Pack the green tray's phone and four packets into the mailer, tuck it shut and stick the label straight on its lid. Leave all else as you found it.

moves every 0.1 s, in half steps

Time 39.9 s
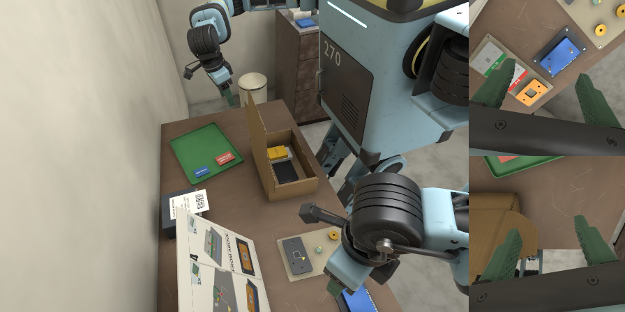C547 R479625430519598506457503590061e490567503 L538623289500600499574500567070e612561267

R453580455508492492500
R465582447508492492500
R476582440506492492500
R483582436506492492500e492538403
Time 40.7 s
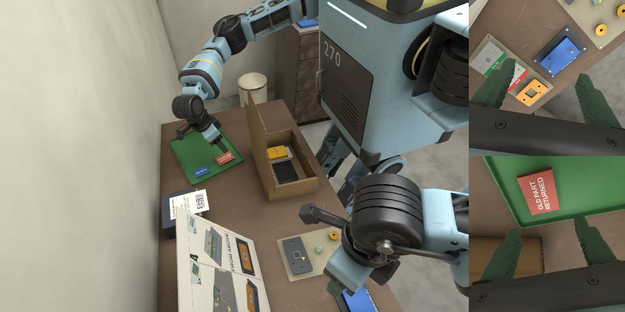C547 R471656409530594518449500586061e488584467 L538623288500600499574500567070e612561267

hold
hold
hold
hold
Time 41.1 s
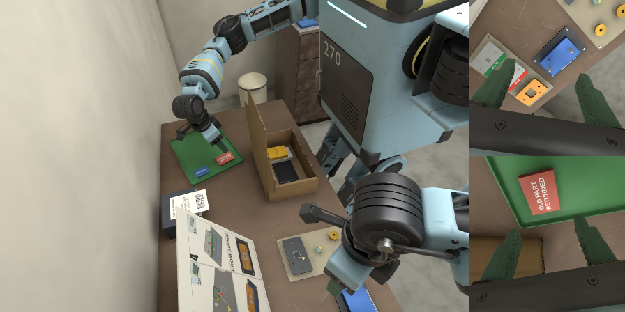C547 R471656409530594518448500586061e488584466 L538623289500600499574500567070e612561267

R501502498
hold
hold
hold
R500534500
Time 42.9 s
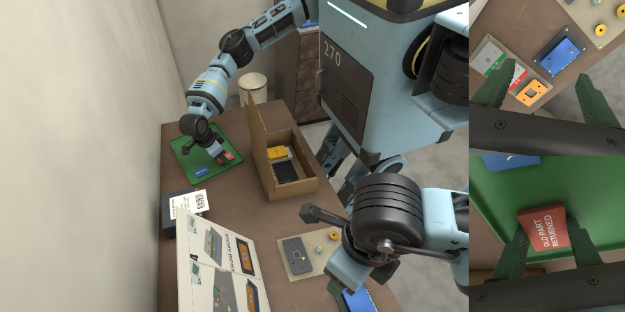C547 R471673409530594518448500586044e492594461 L538623289500600499574500567070e612561267

R498500501500500500490
hold
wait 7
R501470502e489478513
R500440506500496500500e482462524
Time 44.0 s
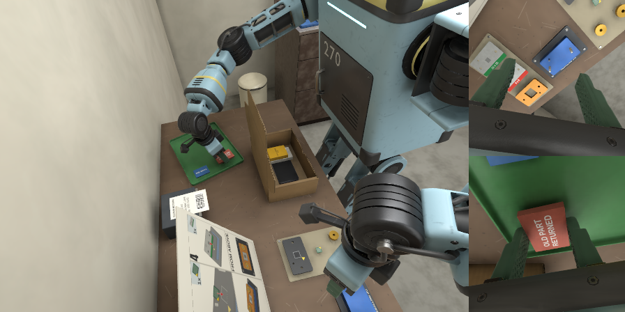C547 R471669409529594518448500585044e491592462 L538623289500600499574500567070e612561267

R497420521501482496500e481454530
R500414537502470491500e484452533
R499410544503466489500e485452535
R501410543503466489500e487452535
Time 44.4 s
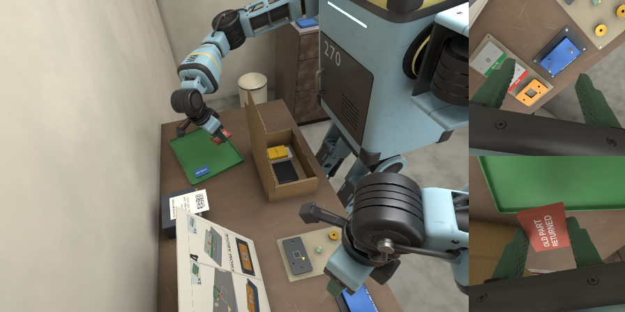C547 R470650417530592525431503572044e487581470 L538623289500600499574500567070e612561267

R505412542501464489500e490452534
R505406540501464489500e492446533
R507408540501464489500e493428529
R509412539499464490500e495410526
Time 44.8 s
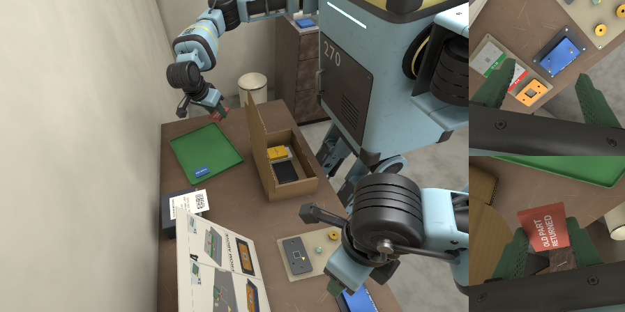C547 R472630426528590533414508550044e485569477 L538623289500600499574500567070e612561267

R508406537500464492500e502400524
R512406536499466490500e508406523
R513406534497466490500e514404521
R515408531497464490500e520408521
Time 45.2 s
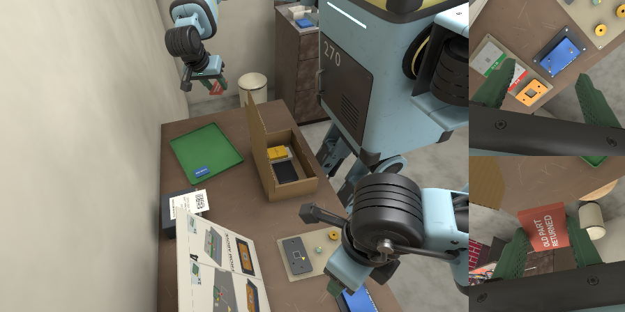C547 R474609434524589539404515525044e486547483 L538623289500600499574500567070e612561267

R518406528495464491500e527412522
R521406525495466491500e531414523
R525408524496466493500e535420522
R530410521496464493500e541422522
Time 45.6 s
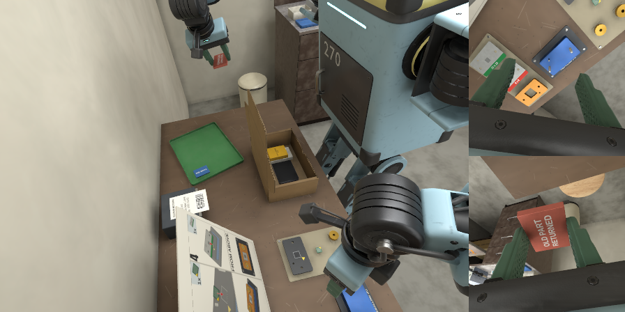C547 R480588439518589541402521497044e493528488 L538623289500600499574500567070e612561267

R535408515494464493500e543428521
R542414509494466493500e546432519
R553424496493466496500e543442513
R564436483493466496500
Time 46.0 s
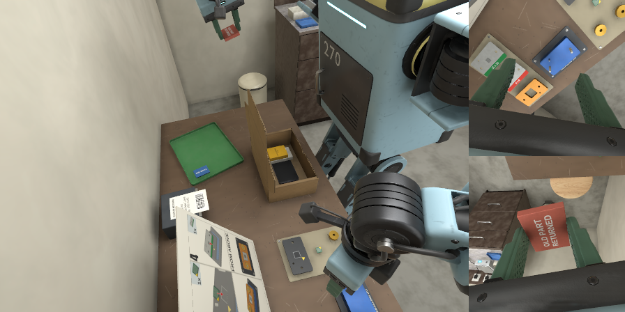C547 R490570440509591540408523470044e503513492 L538622289500600499574500567070e612561267

R570470469493464496500
R570500454491464498500
R564532445491466498500e493496460
R557554441491466496500e487502452
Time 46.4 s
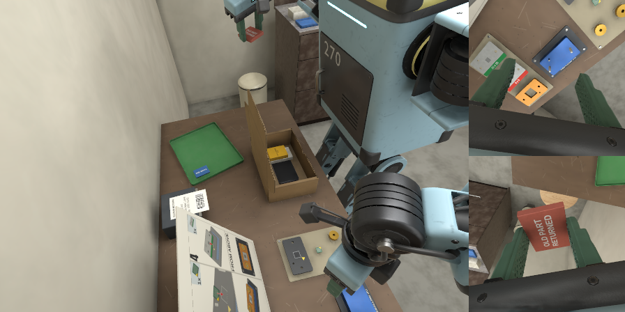C547 R505572430500593536420522444044e504510487 L538622289500600499574500567070e612561267

R546568442491464498500
R539576444492464500500
R533576446490466501500e470536442
R530580448490466501500e472540441
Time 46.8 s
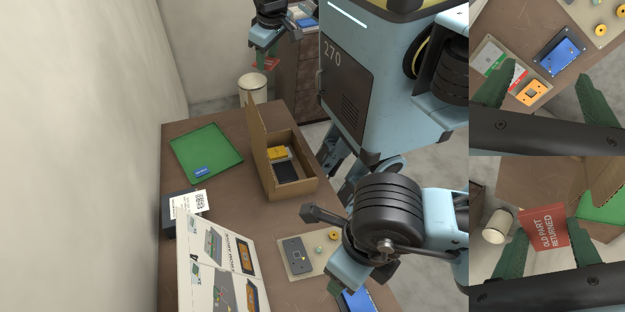C547 R514589417491595529438518424044e499514474 L538622289500600499574500567070e612561267

R528582449490464503500e478536435
R526584450490464503500e482536434
R522584451490464503500e486538433
R520582451491464505500
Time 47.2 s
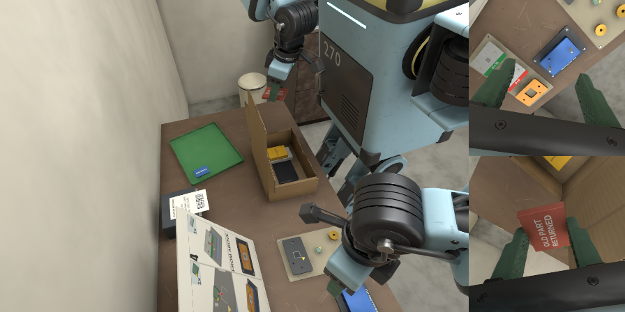C547 R519607406482596519461511408044e495523459 L538623289500600499574500567070e612561267

R519584454491466506500
R517584454491466506500
R515586455493464506500
R515586457493464506500e508548436
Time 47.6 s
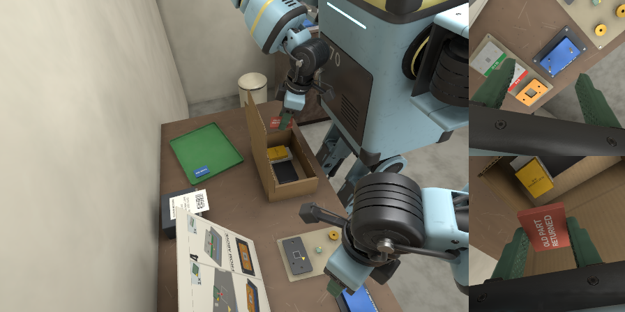C547 R523627396474596508487505401044e494533444 L538622289500600499574500567070e612561267

R513586457493464506500e512548439
R509586458494464508500e512556443
R510590460494464508500e499588459
R508582462494468508500e490606480
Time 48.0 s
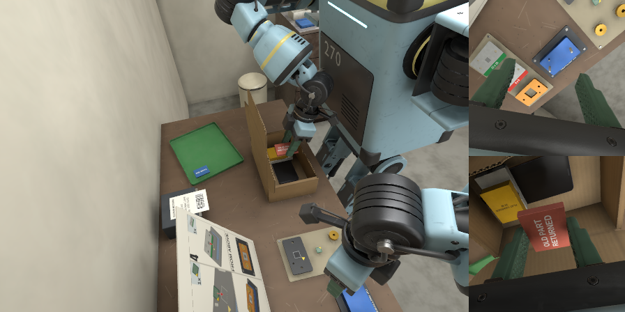C547 R526646386468595496514501401044e496548432 L538623289500600499574500567070e612561267

R503550479495480505500e494572493
R498516494e498524501
Re499504502
hold
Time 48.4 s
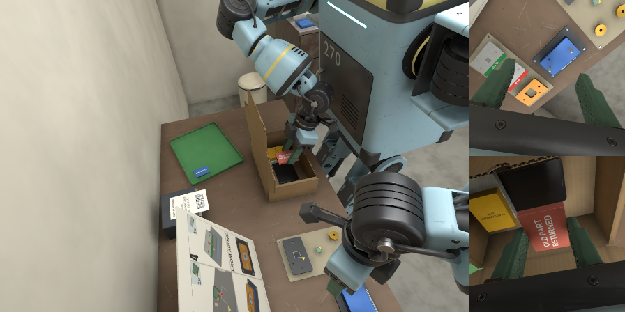C547 R526650384467594493520500402044e495557431 L538622289500600499574500567070e612561267

R498506501
R496534501e494546510
R497566503e493590519
R497580503e496606524
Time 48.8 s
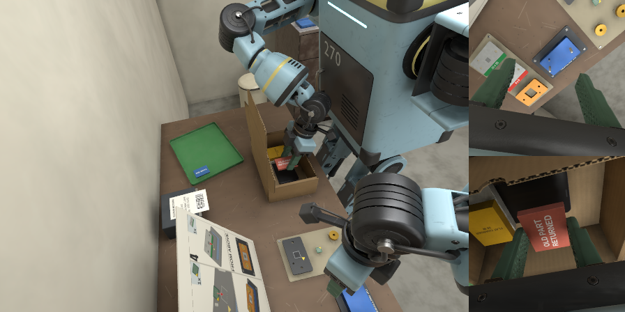C547 R525660385467594494520500402044e494567433 L538623289500600499574500567070e612561267

R498576501e503602526
R502556499e507582525
R502536499498500501510e506558521
R500518500e504530514
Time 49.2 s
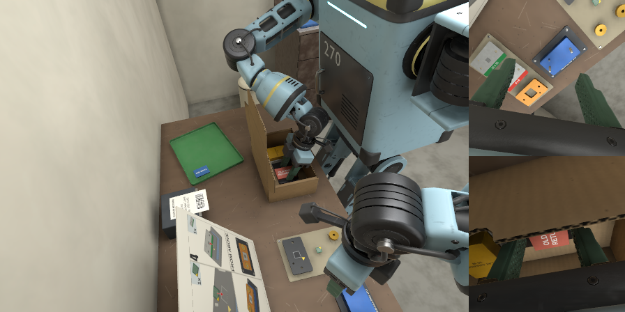C547 R525671385467594493519500402054e495585438 L538623289500600499574500567070e612561267

Re501510504
hold
hold
R500502500500498500500
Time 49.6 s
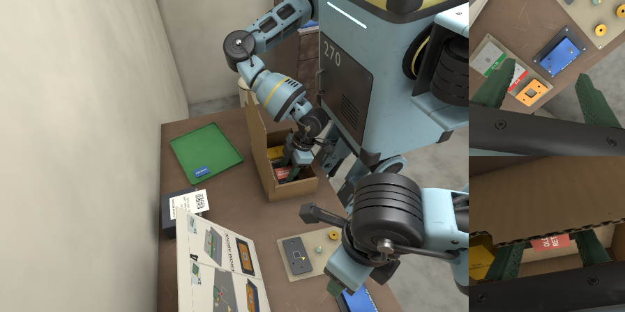C547 R525671385466594493519500402054e495586439 L538623289500600499574500567070e612561267

hold
R500502500500500500500
hold
R500494500
R500458500
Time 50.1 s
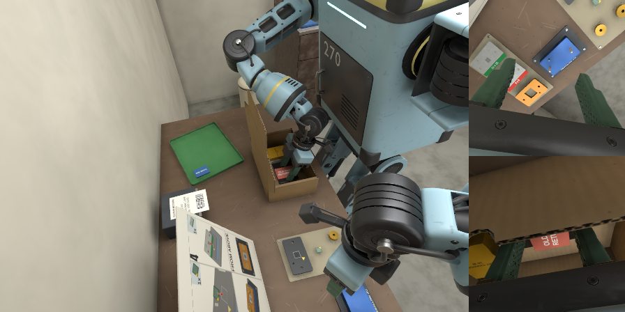C547 R525670385466594493520500402054e495586439 L538623289500600499574500567070e612561267

R502416501501502498500
R503398505502508493500
R505398509502516491500
R503398510501520489500
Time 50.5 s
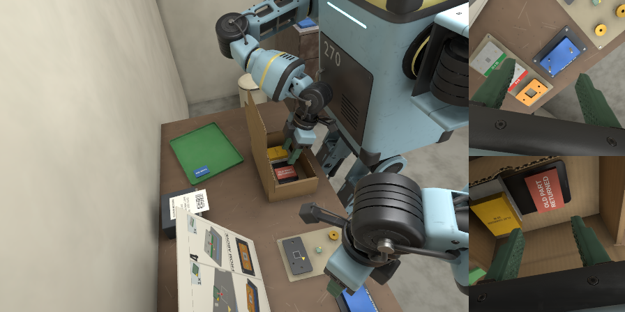C547 R526647386471596496512500401054e491575441 L538622289500600499574500567070e612561267

R501398510501522489500
R497398511501524489500
R493398512501524489500
R489400511501524489500
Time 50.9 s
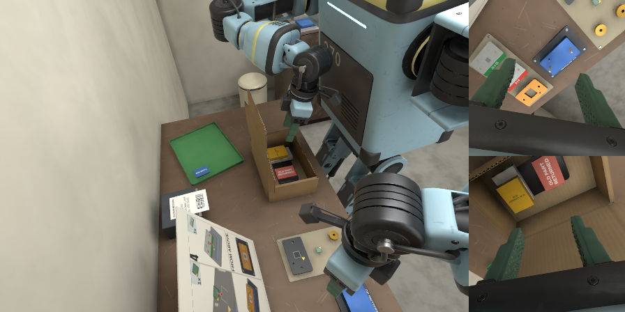C547 R525625389479598501495499400054e488565447 L538623289500600499574500567070e612561267

R483400513501524489500
R475402513501524489500
R468406513499522490500
R457412516500522492500e496450545
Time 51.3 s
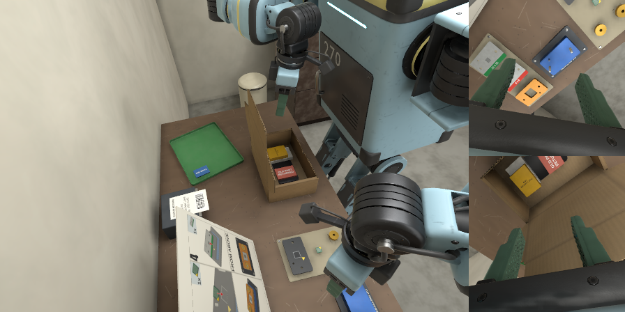C547 R519603392487599503477500403054e486555455 L538623289500600499574500567070e612561267

R445420517500524492503e501434551
R430434517500524492500e502448553
R415454517498524492500e499478550
R407486515498524492500e496504545
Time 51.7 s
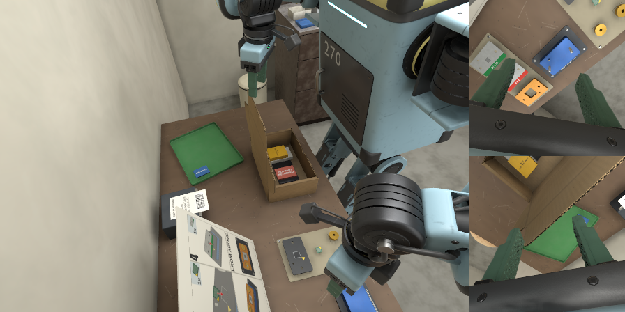C547 R502591396494600504460501408057e486545466 L538623289500600499574500567070e612561267

R404510512498522494505
R407532509497522495500
R413550507497522495500
R418562504497522495500
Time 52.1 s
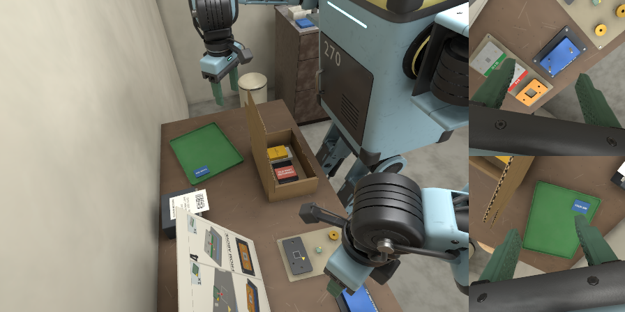C547 R482599398500600503445502417062e485551473 L538622289500600499574500567070e612561267

R426568501495524495504
R432576500495524497500
R435580499493522498500e498540501
R441584495493522496500
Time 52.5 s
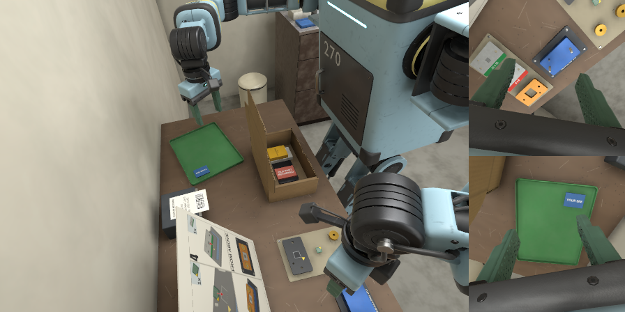C547 R467616398504600498431501428066e484561474 L538623289500600499574500567070e612561267

R445586494493522496500
R450590493493522498500
R452592492493522498503
R458594491491522496500
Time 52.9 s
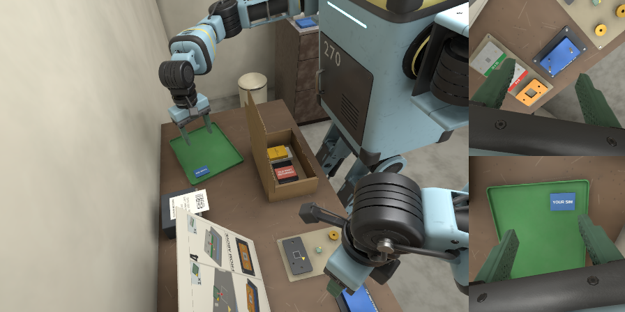C547 R456636397507599492420501441069e485573471 L538622289500600499574500567070e612561267

R462596490491522496500e509550479
R470596489491522496500e510548475
R477590490493520498500
R487558491496514499500
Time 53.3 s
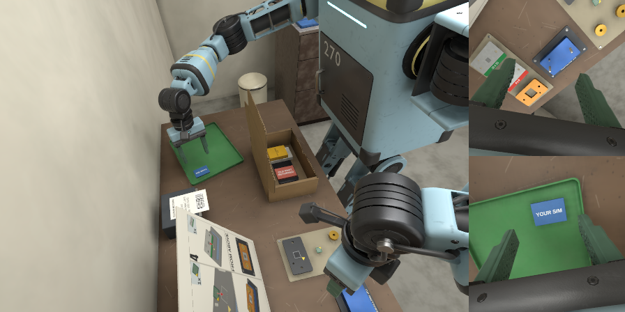C547 R450656395509599486411501454069e487584466 L538622289500600499574500567070e612561267

hold
hold
hold
R502534499
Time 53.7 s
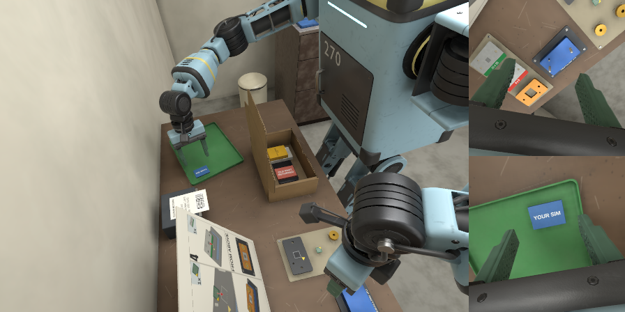C547 R449657395508599485411500455069e488585465 L538622289500600499574500567070e612561267

R500566500
R502566499
R499548498498498501500
R500538500
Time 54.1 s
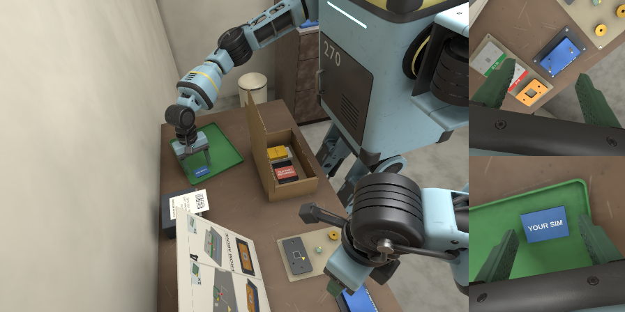C547 R449670395509598485411501454069e491592461 L538622289500600499574500567070e612561267

R500532500
R500518500
R500506500
hold
R500500500500500500460
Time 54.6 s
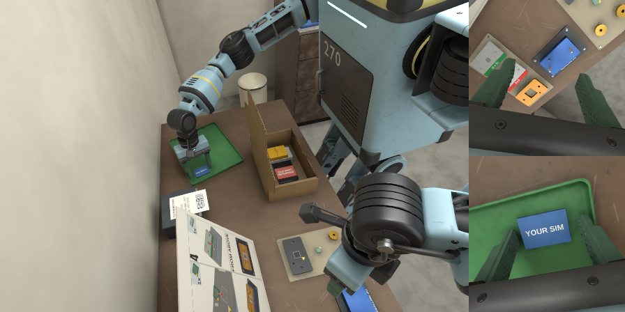C547 R449674395508598485411500454069e492594459 L538622289500600499574500567070e612561267

R500500500500500500460
R500500500500500500460
R500500500500500500460
R500500500500500500490
R500500500500500500490
R500500500500500500490
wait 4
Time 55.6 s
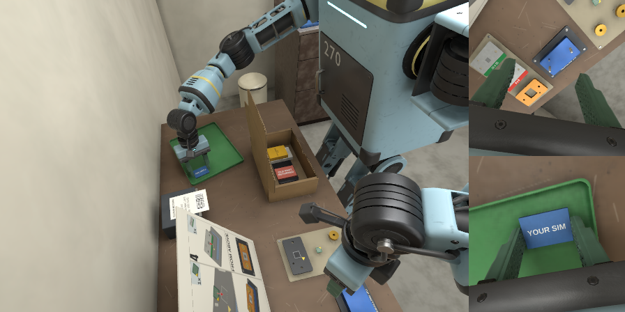C547 R449674395508598484411500454053e492594459 L538622289500600499574500567070e612561267

R501472502500502500500
R504440507502506499500e482464532
R511420526505518497500e478452556
R522418544507528494500e480454572
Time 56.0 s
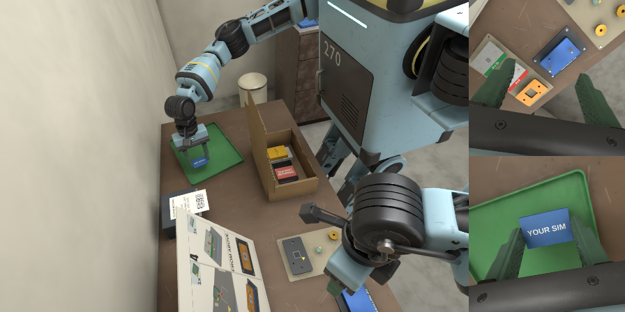C547 R451660399507599486407502463053e489588467 L538623289500600500574500567070e612561267

R527418555509534494500e486456578
R530416556509536494500e491454575
R534418555509536495500
R537418552509536495500
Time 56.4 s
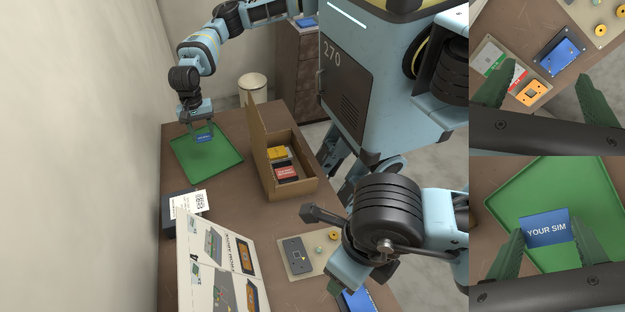C547 R458642411507599490401506490053e487578484 L538623289500600500574500567070e612561267

R541418551509538495500
R545418550507538496500
R548420549508536498500
R552420546508536500500e514452550
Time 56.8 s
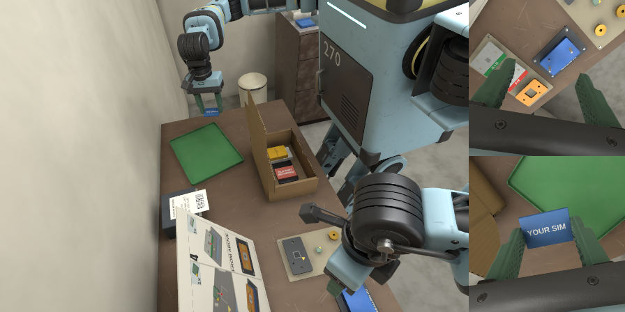C547 R468624422505600494402506518053e488569497 L538622289500600500574500567070e612561267

R559424542508536500500
R566428538506536500500
R577438531504538501500
R584446521505538503500
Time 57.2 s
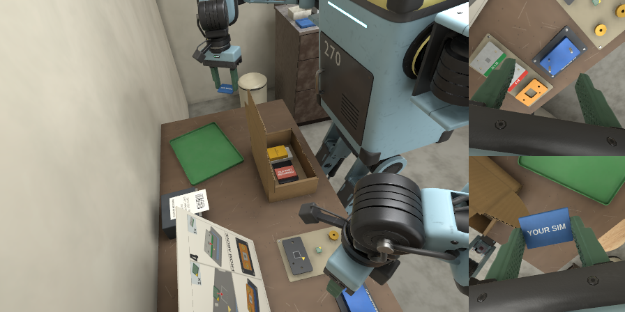C547 R484609429502600496411503545053e492560507 L538623289500600499574500567070e612561267

R593468506505536503500
R597492490503536503500e494482487
R591522477501538504500e485494467
R582544465500538506500
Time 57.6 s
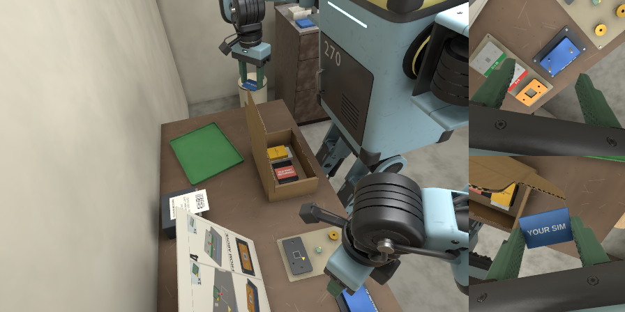C547 R504610426496600498427498569053e491557504 L538623289500600499574500567070e612561267

R569562456498536507500
R556572454498536507500
R546580454495536505500
R540582456493536506500
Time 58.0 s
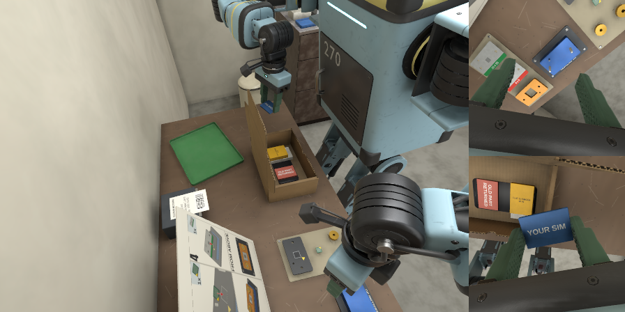C547 R516626416491600498449497586053e486566488 L538623289500600499574500567070e612561267

R532586456494536508500
R526590458494536508500
R521592461493536506500e511570447
R514586467493534506500e514564461
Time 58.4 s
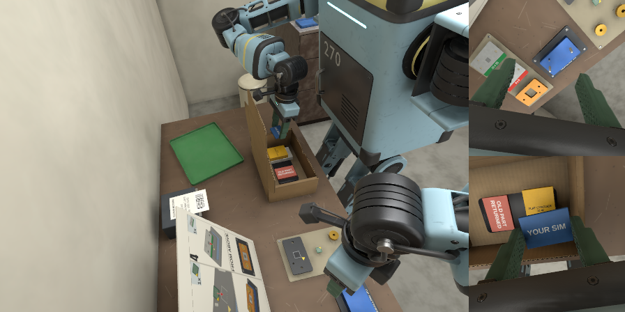C547 R521646407485599497474499597053e487581474 L538623289500600499574500567070e612561267

R507552481495520505500
hold
R498502501
hold
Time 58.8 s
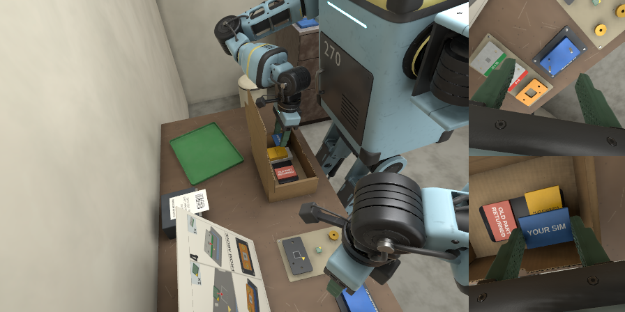C547 R522651405483598496480500598053e488586471 L538622289500600499574500567070e612561267

R498504501
R495524497
R493546496
R493552496
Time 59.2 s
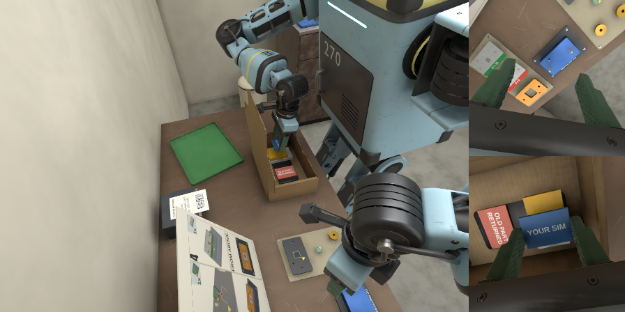C547 R520657405483598497480500598053e489589471 L538623289500600499574500567070e612561267

R498546499
R500534500
R500524500500500500510e502506499
R500512500499500498509
